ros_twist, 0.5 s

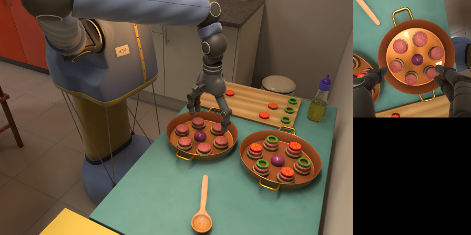R 680 -149 103, 0 -1 -100, -98 18 0, 117, tips 0 -73 177, 15 66 178, -15 68 178. Base. Camera 1136 -894 729, -51 63 -59, 78 62 0

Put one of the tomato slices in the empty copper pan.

twist: {linear: {x: 0.094, y: 0.219, z: -0.010}, angular: {x: 0.00, y: 0.00, z: 0.01}}
gripper: {position: 0.081}
thumb: {thumb_x: 0.000, thumb_y: 0.028, thumb_z: 0.000}
index: {index_x: 0.000, index_y: -0.038, index_z: -0.010}
middle: {middle_x: 0.000, middle_y: -0.037, middle_z: -0.004}
cmd_vel: {linear: {x: 0.000, y: 0.000}, angular: {z: 0.000}}
